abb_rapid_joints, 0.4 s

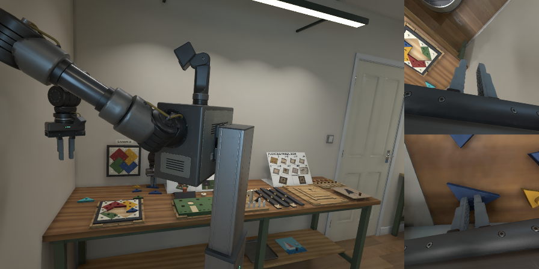R joints 67 32 -94 35 -64 2 133, 590 -451 824, 0 0 -100, 62 78 0, 10. L joints 135 44 -120 127 -73 27 152, 420 300 1219, 0 0 -100, 29 96 0, 19. Torso joints 863. Base. Camera -300 767 1434, 39 -91 -14, -91 -41 8
T_ROB_R: MoveAbsJ [66.5,31.6,-94.3,35.4,-64.1,1.7,133.2], vmax, fine, tool0;
T_ROB_R: g_MoveTo 10.5;
T_ROB_L: MoveAbsJ [134.7,43.5,-120.1,127.4,-73.1,26.5,152.2], vmax, fine, tool0;
T_ROB_L: g_MoveTo 19.4;
Set_torso [862.6];
Set_base [0.0,0.0,0.0];

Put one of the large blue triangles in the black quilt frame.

T_ROB_R: MoveAbsJ [70.1,36.6,-95.1,48.4,-66.8,-1.0,139.7], vmax, fine, tool0;
T_ROB_R: g_MoveTo 0.4;
T_ROB_L: MoveAbsJ [134.9,43.6,-120.0,127.5,-73.2,26.6,152.3], vmax, fine, tool0;
Set_base [-0.1,0.0,0.0];
